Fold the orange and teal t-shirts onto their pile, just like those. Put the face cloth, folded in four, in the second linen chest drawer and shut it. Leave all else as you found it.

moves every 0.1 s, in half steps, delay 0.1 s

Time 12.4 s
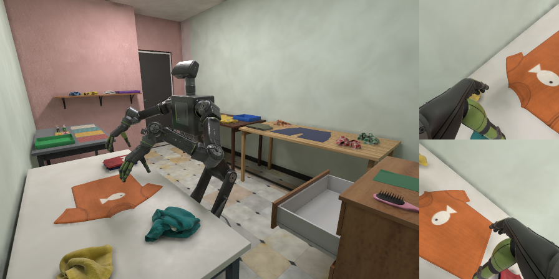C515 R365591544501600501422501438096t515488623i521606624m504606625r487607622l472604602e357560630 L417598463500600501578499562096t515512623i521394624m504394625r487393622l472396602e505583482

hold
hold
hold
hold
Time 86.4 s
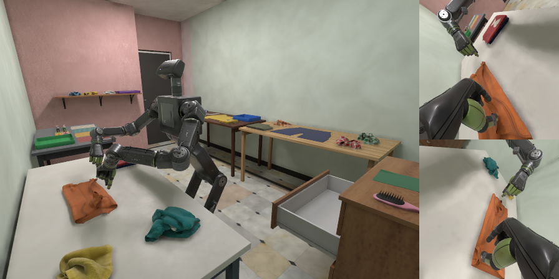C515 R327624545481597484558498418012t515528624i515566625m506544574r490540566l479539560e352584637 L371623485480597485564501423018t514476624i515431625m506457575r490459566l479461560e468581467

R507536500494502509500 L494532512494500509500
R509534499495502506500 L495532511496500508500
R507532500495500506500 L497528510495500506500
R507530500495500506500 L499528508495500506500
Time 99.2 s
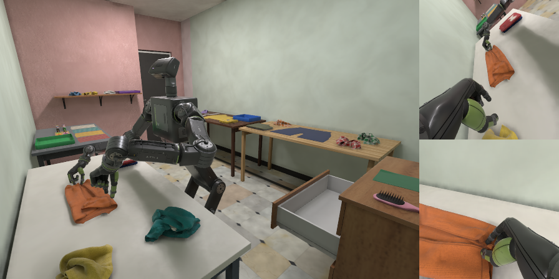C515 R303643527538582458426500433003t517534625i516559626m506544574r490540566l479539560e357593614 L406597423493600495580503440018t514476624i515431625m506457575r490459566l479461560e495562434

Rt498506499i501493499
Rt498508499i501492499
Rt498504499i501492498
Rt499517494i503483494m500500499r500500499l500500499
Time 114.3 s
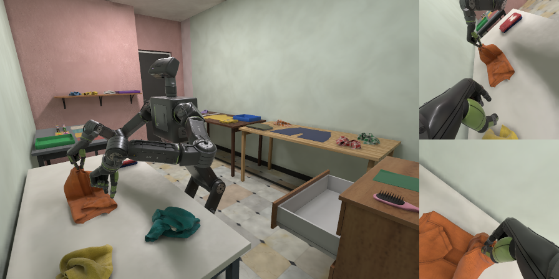C515 R331602497506600494426500433000t518538625i516553626m506545563r490543556l478542551e346585587 L406597423493600495580503440018t514476624i515431625m506457575r490459566l479461560e495562434

R519504481509500509500
R520506480510500510500
R522506479511500512500
R522508479513500511500
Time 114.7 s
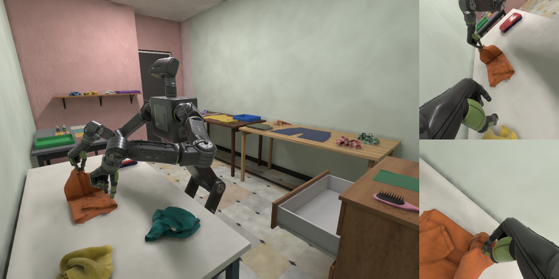C515 R334604493500600500426500433000t518538625i516553626m506545563r490543556l478542551e346585581 L406597423493600495580503440018t514476624i515431625m506457575r490459566l479461560e495562434

R522512476514500512500
R524514475514500512500
R526516474514500512500
R526516474515500514500
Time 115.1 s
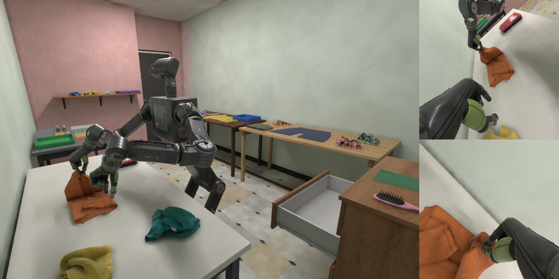C515 R338606488491599511426500433000t518539625i516553626m506545563r490543556l478542551e348584571 L406597423493600495580503440018t514476624i515431625m506457575r490459566l479461560e495562434

R526518474516500515500
R527522476515500514500
R527524476512500513500
R527526476512500513500
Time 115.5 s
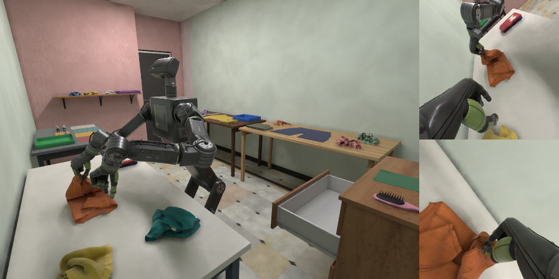C515 R343611482481596522426501433000t518539625i516553626m506545563r490543556l478542551e353584561 L406597423493600495580503440018t514476624i515431625m506457575r490459566l479461560e495562434

R526528474514500512500
R524530475514500512500e527492456
R523530478512500513500e527492458
R522532479511500512500e525488460
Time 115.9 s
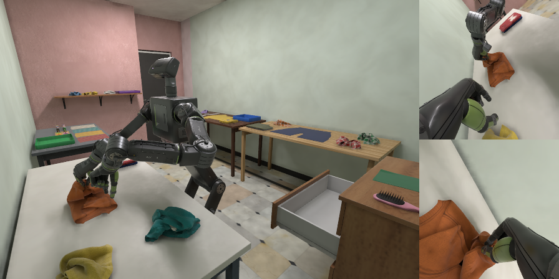C515 R348617477472591532426501433000t518539625i516553626m506545563r490543556l478542551e358583552 L406597423493600495580503440018t514476624i515431625m506457575r490459566l479461560e495562434

R520532480511500509500e522482459
R519532481510500510500e522480459
R518530484510500510500e524482462
R519530486509500509500e527482463
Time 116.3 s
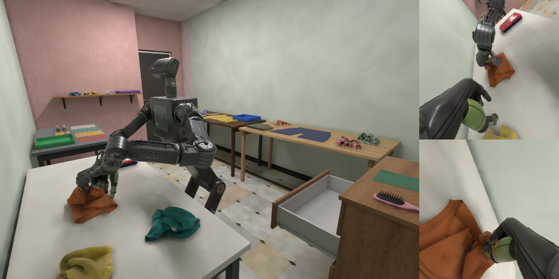C515 R352624472464585540426500433000t518539625i516553626m506545563r490543556l478542551e363580543 L406597423493600495580503440018t514476624i515431625m506457575r490459566l479461560e495562434

R515526487508500507500e530482466
R512524489506500505500e532490472
R506514495505500504500
hold
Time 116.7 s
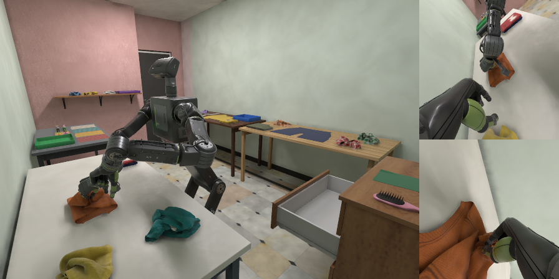C515 R355631469460580545426500433000t518539625i516553626m506545563r490543556l478542551e369576536 L406597423493600495580503440018t514476624i515431625m506457575r490459566l479461560e495562434

hold
hold
hold
hold
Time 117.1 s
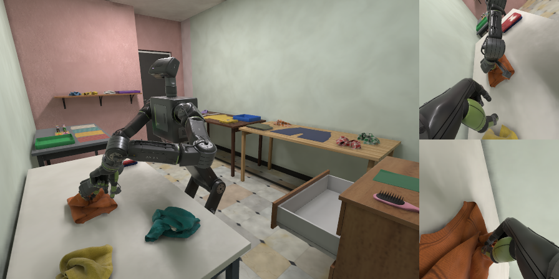C515 R356631469459579546426501433000t518539625i516553626m506545563r490543556l478542551e370577535 L406597423493600495580503440018t514476624i515431625m506457575r490459566l479461560e495562434

hold
R500498503
hold
hold
hold
hold
hold
hold
hold
hold
hold
hold
hold
hold
hold
hold
hold
hold
hold
Ri509460475
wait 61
R504498499
R510500493
R515504489
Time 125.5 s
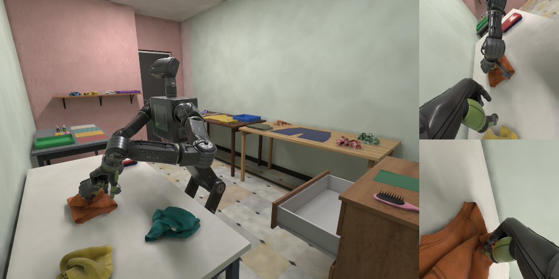C515 R356632468459579546426501433000t518539625i516553626m506545563r490543556l478542551e371577535 L406597423493600495580503440018t514476624i515431625m506457575r490459566l479461560e495562434

R518504487498500501500
R517504485
R517502485
R513502488
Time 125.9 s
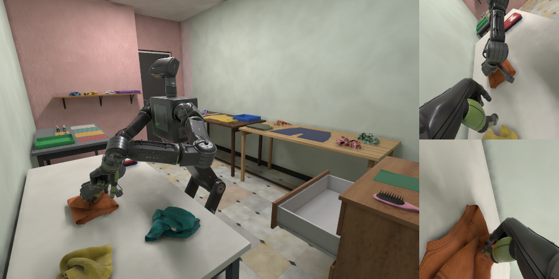C515 R359633464459579546426500433000t518539625i516553626m506545563r490543556l478542551e375576532 L406597423493600495580503440018t514476624i515431625m506457575r490459566l479461560e495562434

R511502492
hold
hold
R500498503
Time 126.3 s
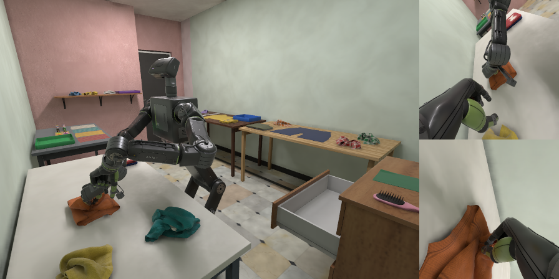C515 R361634462459579546426500433000t518539625i516553626m506545563r490543556l478542551e379576530 L406597423493600495580503440018t514476624i515431625m506457575r490459566l479461560e495562434

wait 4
Rt503540478i509460476
R501498502t501527487i505473486m500500502r500499502l500499501
R503498500t499500497i501500497m500500506r500499504l501498506
Rt497480500i498523500m500497509r500497507l501498505
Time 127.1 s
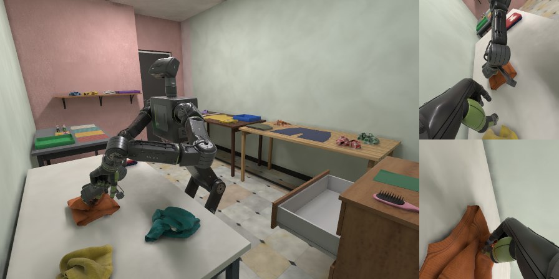C515 R361634462459579546426500433000t518539625i516554626m506545563r490543556l478541551e380576530 L406597423493600495580503440018t514476624i515431625m506457575r490459566l479461560e495562434

R503496500t497477500i498524499m500499508r500498507
R503496500t498479500i499521499r500499505l500500502
R503496500t500492499i500507499r500500502l500500502
R501498502t500499500i500501500m500500501r500500502e502490493
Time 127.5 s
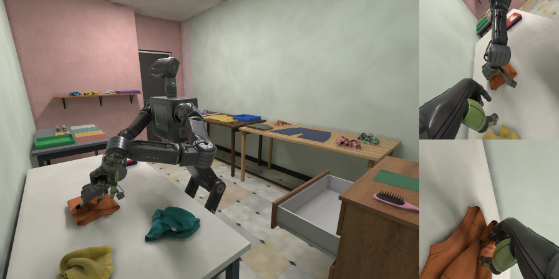C515 R362634462459579546426500433029t515516624i515578625m506543573r490540565l479539557e380576529 L406597423493600495580503440018t514476624i515431625m506457575r490459566l479461560e495562434

R501498502i500499501l500500502e501488494
Re501490494
R501496502i500499500
hold
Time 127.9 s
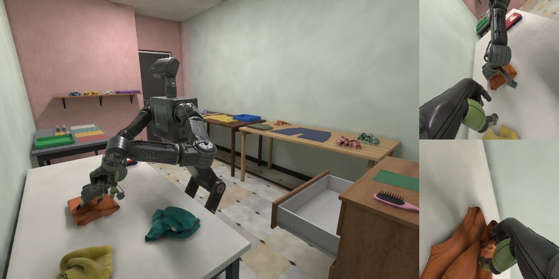C515 R362634461459579546426500433029t515517624i515577625m506543574r490540566l478539559e380574528 L406597423493600495580503440018t514476624i515431625m506457575r490459566l479461560e495562434

hold
hold
R501488504496500498500
R501478504494500495500
R498472504494500495500
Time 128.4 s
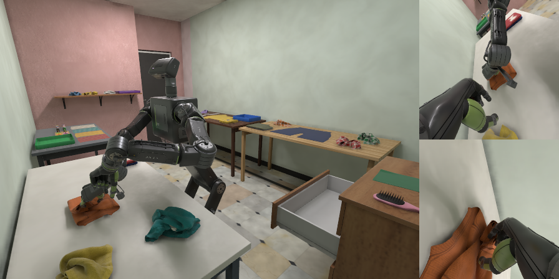C515 R363633461459580545426500433028t515517624i515577625m506543574r490540566l478539559e379574528 L406597423493600495580503440018t514476624i515431625m506457575r490459566l479461560e495562434

R498470504494500495500
R499466506492500493500
R499466506491500491500
R499466506491500491500
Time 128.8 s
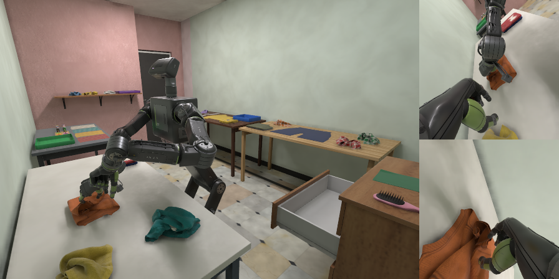C515 R362627461463583541426500433028t515517624i515577625m506543574r490540566l478539559e373573531 L406597423493600495580503440018t514476624i515431625m506457575r490459566l479461560e495562434

R496466505491500491500
R495468506489500491500e467480512
R494470509485500486500e456474517
R490472517481500481500e446478532
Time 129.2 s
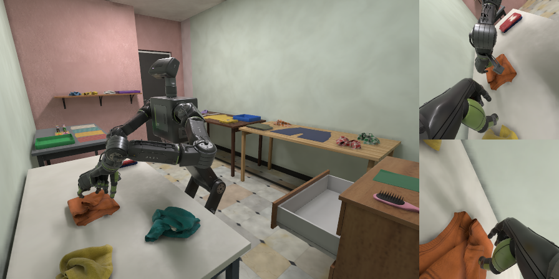C515 R362621462468589534426500433028t515517624i515577625m506543574r490540566l478539559e366570534 L406597423493600495580503440018t514476624i515431625m506457575r490459566l479461560e495562434

R486474525477500479500e440484544
R478474534477500479500e438492558
R473474542477500479500e442504567
R468474548477500479500e445510580
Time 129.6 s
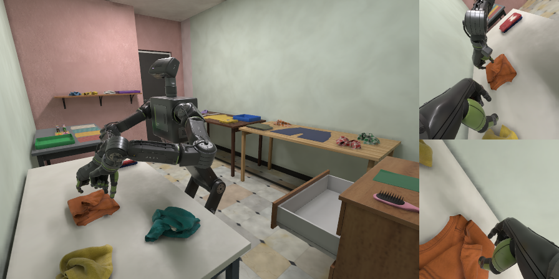C515 R359616466481596520426500433028t515517624i515577625m506543574r490540566l478539559e353567544 L406598423493600495580503440018t514476624i515431625m506457575r490459566l479461560e495562434

R466478555477500479500e453520589
R461480558479500481500e461522593
R459482560479500481500e465516598
R460486561480500483500e470510598
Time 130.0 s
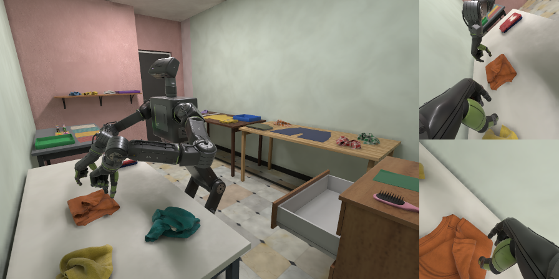C515 R352611476496600503426500433028t515517624i515577625m506543574r490540566l478539559e343570563 L406597423493600495580503440018t514476624i515431625m506457575r490459566l479461560e495562434

R459488562483500483500e476504597
R459490560483500483500e482500595
R462490557484500485500
R467492554486500488500
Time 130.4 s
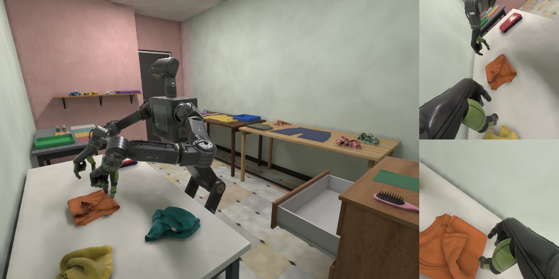C515 R344609488509599489426500433028t515517624i515577625m506543574r490540566l478539559e337571585 L406597423493600495580503440018t514476624i515431625m506457575r490459566l479461560e495562434

R468494548487500489500
R480498530492500493500
hold
hold
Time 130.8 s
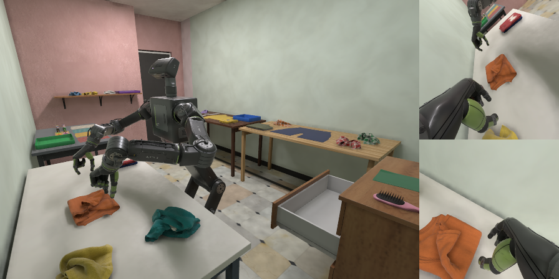C515 R338608497517597480426500433028t515517624i515577625m506543574r490540566l478539559e337571599 L406597423493600495580503440018t514476624i515431625m506457575r490459566l479461560e495562434

R500498500500500500500
R500498500499498498500t500506500i500495500
R496506495498492497500t500512500i500489500
R492516486496486495500t500511500i500489500
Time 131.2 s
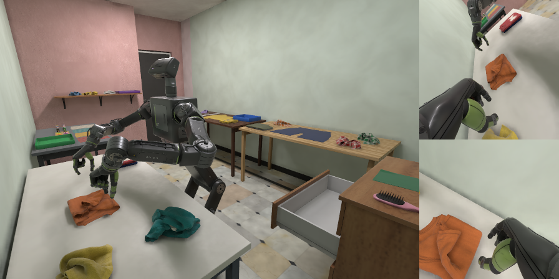C515 R338608496518596480426500432026t515518625i515576625m506543574r490540566l478539559e337571599 L406597422493600495580503440018t514476624i515431625m506457575r490459566l479461560e495562434

R490524480497480492500t501509498i501491498r500500499
R489526475496478491500t500503500i500497500
R489526475493476490500t500510497i501490497m500500499
R489528475493474490500t499499501i499500501m500500501
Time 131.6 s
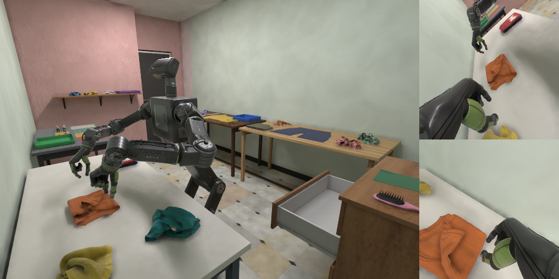C515 R336613492526595481436502423008t516530624i516564624m507543574r490540566l478539559e337571598 L406597423493600495580503440018t514476624i515431625m506457575r490459566l479461560e495562434

R489528475495472489500t501509498i501492498m500500499
R491528474493470488500t500496501i499505501m500500501
R492530476492470489500t500496501i499504501r500500501
R495530476492468489500
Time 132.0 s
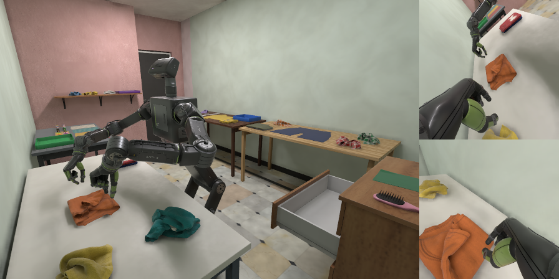C515 R334619486538591484454503412000t516536623i516559624m507543573r490540566l478539559e337573592 L406597423493600495580503440018t514476624i515431625m506457575r490459566l479461560e495562434

R501530477493468488500
R503530480493468488500
R505528484493472490500
R509526486494478492500
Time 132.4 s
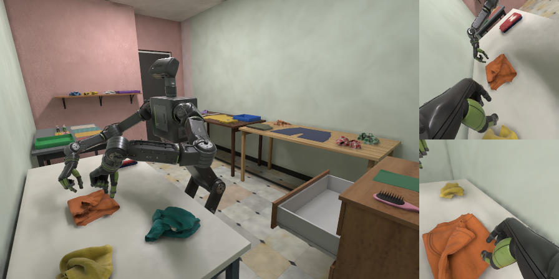C515 R334626481549586489476502403009t515530624i515564625m507543574r490540566l478539559e340576581 L406597423493600495580503440018t514476624i515431625m506457575r490459566l479461560e495562434

R512524489496482495500
R512522489498486497500
R510520490500488497500
R510520493500490497500
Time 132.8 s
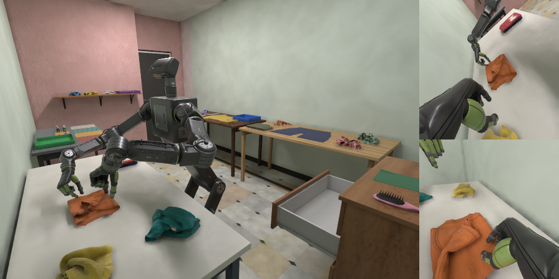C515 R337632478555583494490500401009t515530624i515564625m507543574r490540566l478539559e344579571 L406597423493600495580503440018t514476624i515431625m506457575r490459566l479461560e496562434

R510516493500490497500
R510514493499492498500
R509510496499492498500
R512510499500492497500
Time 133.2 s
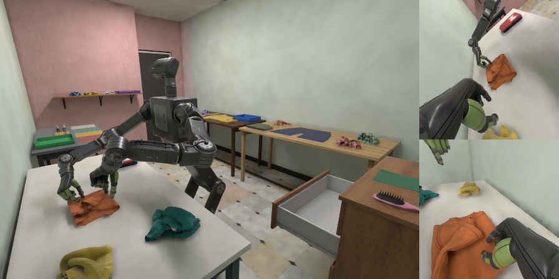C515 R338635476557582498496500400009t515530624i515564625m507543574r490540566l478539559e347578563 L406597423493600495580503440018t514476624i515431625m506457575r490459566l479461560e496562434

R513506501
R516500501
R520498503
R521496505
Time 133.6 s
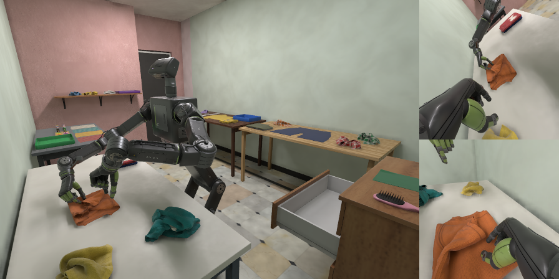C515 R341637475558582500501500400009t515530624i515564625m507543574r490540566l478539559e349579560 L406597422493600495580503440018t514476624i515431625m506457575r490459566l479461560e496562434

R522496503
R526496501
R528498502e496504515
R528496502
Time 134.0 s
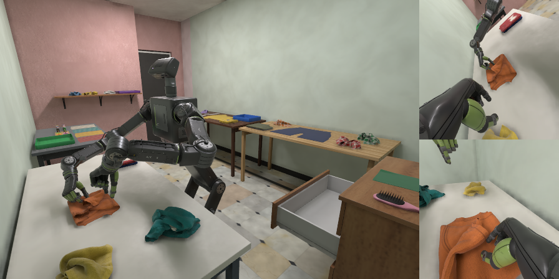C515 R346637475558582500500500400009t515530624i515564625m507543574r490540566l478539559e349581564 L406597423493600495580503440018t514476624i515431625m506457575r490459566l479461560e496562434

R528494502
R532494504
R534492502
R534490502
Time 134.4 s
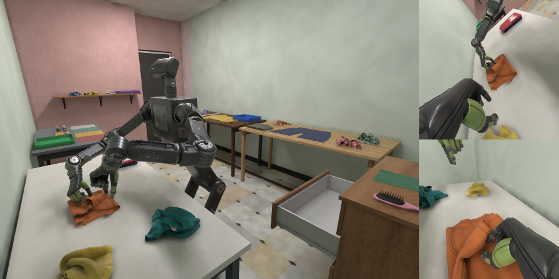C515 R353637475558582500500500400009t515530624i515564625m507543574r490540566l478539559e348582568 L406597423493600495580503440018t514476624i515431625m506457575r490459566l479461560e495562434

R534490502
R534490502
R536492501
R537496503
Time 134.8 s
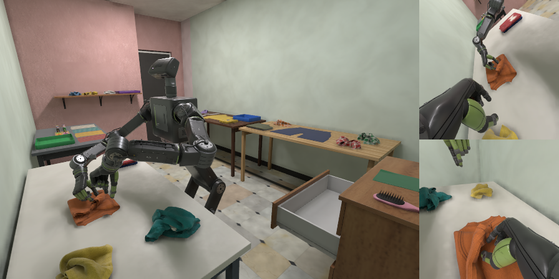C515 R360635475558582500500500400009t515530624i515564625m507543574r490540566l478539559e348583571 L406597423493600495580503440018t514476624i515431625m506457575r490459566l479461560e495562434

R537498503
R534498502
R534498502
R534498502
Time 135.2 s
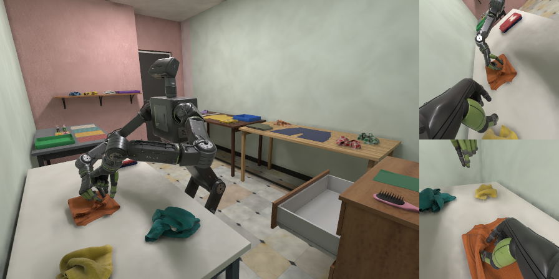C515 R368635475558582500500500400009t515530624i515564625m507543574r490540566l478539559e348585573 L406597423493600495580503440018t514476624i515431625m506457575r490459566l479461560e495562434

R534498502
R533498501
R531498502
R530498503
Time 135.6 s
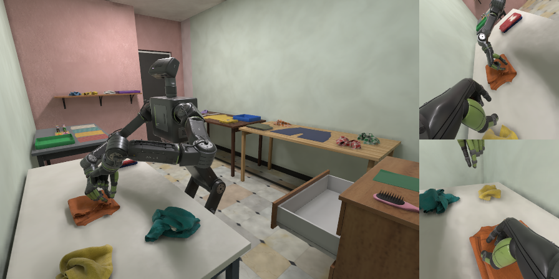C515 R375635475558582500500500400009t515530624i515564625m507543574r490540566l478539559e349586574 L406597423493600495580503440018t514476624i515431625m506457575r490459566l479461560e495562434

R525498504e500498500
R521498502
R513496501498500501500
R507498502
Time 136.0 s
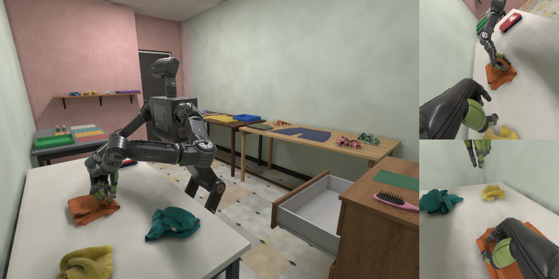C515 R380635475558582500500500400009t515530624i515564625m507543574r490540566l478539559e349586574 L406597423493600495580503440018t514476624i515431625m506457575r490459566l479461560e495562434

hold
hold
Li500499501
Lt500504501i500494502m500500504r500501501
Lt500515502i500483502m499498519r500503512l501501504
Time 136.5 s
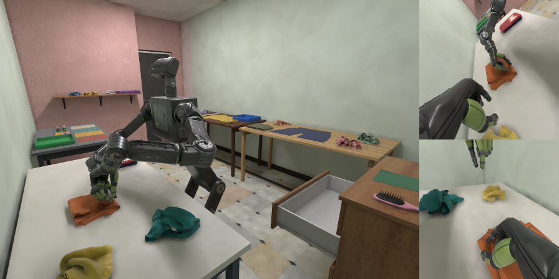C515 R381635475558582500500500400009t515530624i515564625m507543574r490540566l478539559e349586574 L406597423493600495580503440018t514477624i515429626m506457575r490459566l479461560e495562434

Lt500526501i501474500m498478541r498492537l501500525
Lt501529498i505474498m497445544r497460553l497477545
Lt501521496m499448528r496435540l492442539
Li504491498m500465508r498451518l492439516
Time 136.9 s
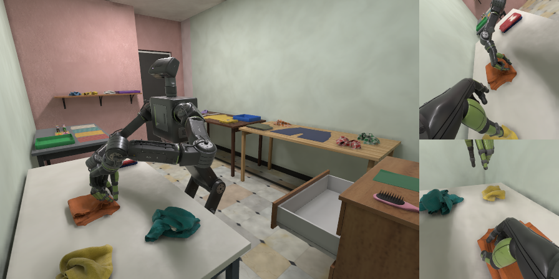C515 R381635475558582500500500400009t515530624i515564625m507543574r490540566l478539559e349586574 L406597423493600495580503440080t515505625i518400626m504421624r487438616l478451599e495562434

Lt500505499m500483500r501475500l497463497
Lr501488498l500485493
hold
hold
